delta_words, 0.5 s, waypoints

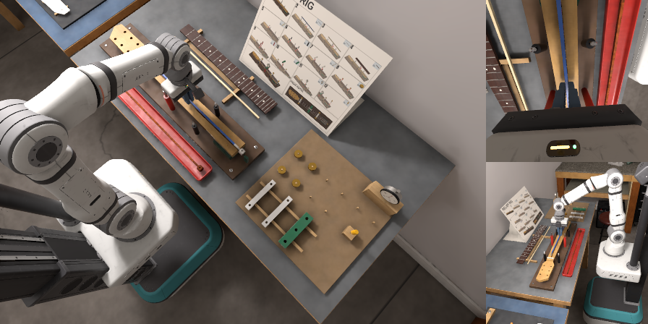R -183 811 470, -1 100 1, -72 0 -70, 5. Camera 891, -2 95 31, 100 2 0

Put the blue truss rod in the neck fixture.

R down 8 tipaway 0 close 5
